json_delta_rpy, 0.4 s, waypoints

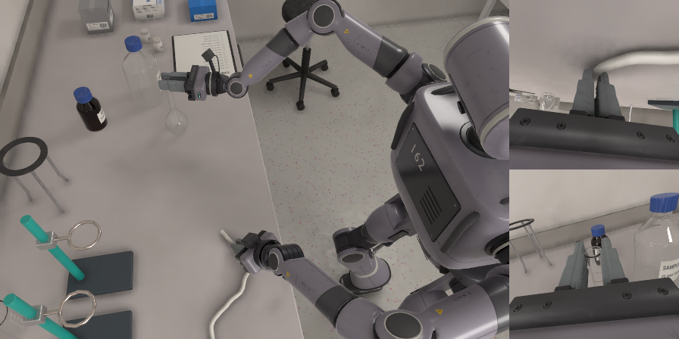R 694 -472 202, 97 -25 0, -25 -97 0, 22. L 554 -21 21, 43 -56 -71, 79 61 0, 8. Camera 582 423 951, -9 -59 -80, -99 16 -1

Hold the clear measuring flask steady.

{"right": {"position": {"x": -0.1, "y": -0.4, "z": -2.4}, "rotation": {"roll": -0.1, "pitch": 0.3, "yaw": 0.0}, "grip": 0.45}, "left": {"position": {"x": 0.7, "y": -0.6, "z": 0.1}, "rotation": {"roll": 0.0, "pitch": 0.2, "yaw": -0.4}, "grip": 0.37}}
